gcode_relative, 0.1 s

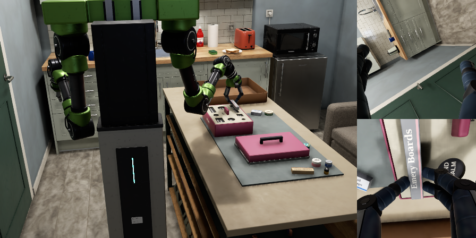R 480 -570 119, -1 0 -100, -5 100 0, 15, tips 0 -17 145, 12 15 147, -12 15 147. L 499 350 247, 89 -10 -45, -36 45 -81, 126, tips 0 75 145, 12 -74 147, -12 -74 147. Base. Camera -1467 -47 827, 92 -10 -38, -11 -99 -2

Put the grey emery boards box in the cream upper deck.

T1 G91 G1 X0.1 Y-0.7 Z-0.8 A0.0 B0.0 C0.0 S0.3
T2 G91 G1 X-0.3 Y0.0 Z0.1
